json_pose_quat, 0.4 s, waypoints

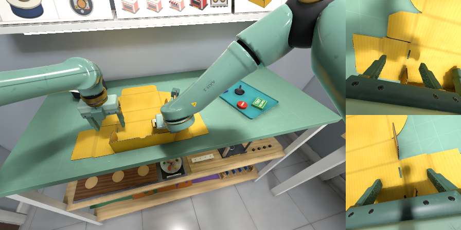R 540 -76 18, 58 1 -82, 1 -100 0, 110. L 545 147 48, 0 0 -100, 1 -100 0, 80. Base. Head -11 46. Camera 181 -16 438, 68 -14 -72, -20 -98 0
{"right": {"position": [0.540, -0.076, 0.018], "rotation": [0.001, -0.953, -0.005, -0.303], "gripper": 0.110}, "left": {"position": [0.545, 0.147, 0.048], "rotation": [0.000, -1.000, -0.006, 0.000], "gripper": 0.080}, "base": [0.000, 0.000, 0.000], "head": [-0.199, 0.800]}

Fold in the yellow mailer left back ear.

{"right": {"position": [0.541, -0.076, 0.009], "rotation": [0.000, -0.950, -0.002, -0.314]}, "left": {"position": [0.602, 0.225, 0.054], "rotation": [0.000, -1.000, -0.006, -0.002]}}
